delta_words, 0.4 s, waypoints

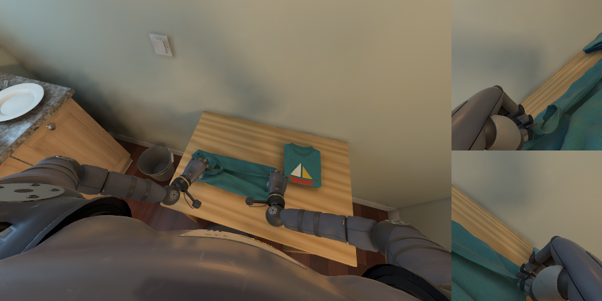R 214 754 284, 13 84 52, 21 -54 82, 0, tips 15 41 125, 22 52 126, 4 50 127, -13 47 122, -27 49 109. L -85 725 317, 31 83 47, -46 56 -69, 0, tips 13 -42 124, 22 -50 126, 3 -52 126, -12 -47 121, -28 -49 110. Camera 1566, 0 87 49, 100 0 0

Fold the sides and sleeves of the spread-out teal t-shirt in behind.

R down 2 near 2 tipaway 1t506542475i497477488m501485491r500500500l500501500 L down 6 near 2 tipaway 1 cw 1 tipright 1t508460476i496524487m502515492r500499500l500500500
